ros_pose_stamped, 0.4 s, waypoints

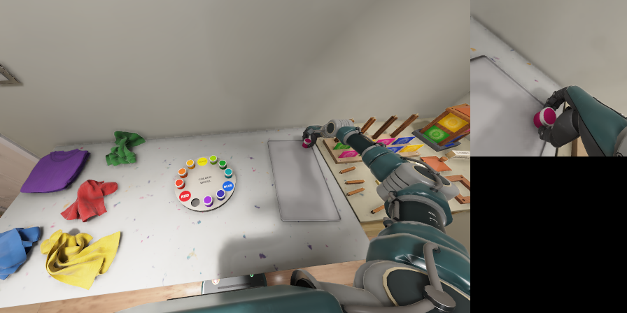R 653 -457 35, 0 -1 -100, 100 0 0, 32, tips 15 24 124, 23 71 125, 6 71 124, -10 40 66, -21 39 59. Base. Camera 128 -13 654, 61 -6 -79, -11 -99 0
pose: {position: {x: 0.6529, y: -0.4570, z: 0.0349}, orientation: {x: 0.709, y: 0.705, z: 0.000, w: 0.003}}
gripper: {position: 0.0321}
thumb: {thumb_x: 0.0150, thumb_y: 0.0240, thumb_z: 0.1238}
index: {index_x: 0.0235, index_y: 0.0712, index_z: 0.1251}
middle: {middle_x: 0.0061, middle_y: 0.0709, middle_z: 0.1245}
ring: {ring_x: -0.0103, ring_y: 0.0402, ring_z: 0.0657}
little: {little_x: -0.0214, little_y: 0.0393, little_z: 0.0590}
base: {forward: 0.0000, left: 0.0000, turn_left: 0.000}

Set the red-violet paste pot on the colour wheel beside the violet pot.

pose: {position: {x: 0.6528, y: -0.4572, z: 0.0480}, orientation: {x: 0.709, y: 0.705, z: -0.001, w: 0.003}}
gripper: {position: 0.0118}
thumb: {thumb_x: 0.0192, thumb_y: 0.0601, thumb_z: 0.1097}
index: {index_x: 0.0213, index_y: 0.0514, index_z: 0.1197}
middle: {middle_x: 0.0052, middle_y: 0.0516, middle_z: 0.1184}
ring: {ring_x: -0.0103, ring_y: 0.0402, ring_z: 0.0637}
little: {little_x: -0.0214, little_y: 0.0393, little_z: 0.0570}
base: {forward: 0.0000, left: 0.0002, turn_left: 0.000}
